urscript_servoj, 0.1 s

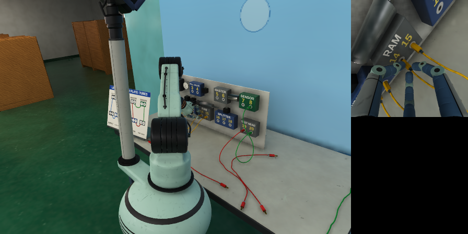R joints -49 58 76 105 -42 103, 563 436 112, 71 -12 -70, -71 -12 -70, 16, tips 0 -19 147, 13 7 145, -13 7 145. Torso joints 318. Base. Camera -413 -542 738, 57 71 -41, 76 -65 -7
servoj([-0.8626, 1.0173, 1.3272, 1.8386, -0.7406, 1.7944])
rq_move(226)
set_thumb([0.000, -0.019, 0.147])
set_index([0.013, 0.007, 0.145])
set_middle([-0.013, 0.007, 0.145])
set_torso([0.318])
set_base([0.000, 0.000, 0.0000])

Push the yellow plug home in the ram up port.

servoj([-0.8622, 1.0176, 1.3264, 1.8395, -0.7405, 1.7930])
rq_move(241)
set_index([-0.008, -0.005, 0.130])
set_middle([0.008, -0.005, 0.130])
set_base([0.000, 0.000, -0.0001])
